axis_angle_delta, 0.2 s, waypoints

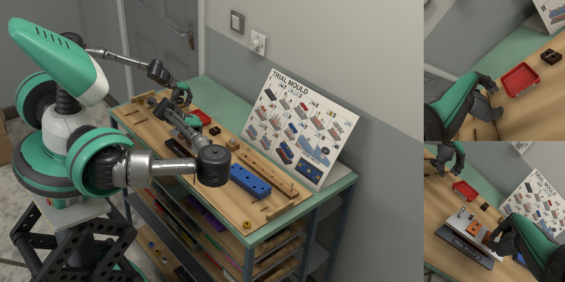R 458 -28 103, 7 0 -100, 99 8 7, 0, tips 16 37 124, 17 55 126, 7 43 69, -10 41 62, -22 40 56. L 589 221 68, 0 0 -100, -100 1 0, 38, tips 15 -20 125, 24 -73 125, 6 -73 125, -10 -40 66, -22 -39 59. Base. Camera -306 -1141 1121, 49 63 -61, 79 -61 0

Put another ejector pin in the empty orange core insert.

right position: 0.1 0.0 -0.4; rotation: 0.66 -0.65 -0.38 0.1; thumb: -0.1 0.4 -0.1; index: 0.0 -0.3 -0.1; middle: 0.0 0.0 0.1; ring: 0.0 0.0 0.0; little: 0.0 0.0 0.1
left position: 0.0 0.0 0.0; gripper: 3.8; thumb: 0.0 0.0 0.0; index: 0.0 0.0 -0.1; middle: -0.1 0.0 0.0; ring: 0.0 0.0 0.0; little: 0.0 0.0 -0.1
base: 0.0 0.0 0.0
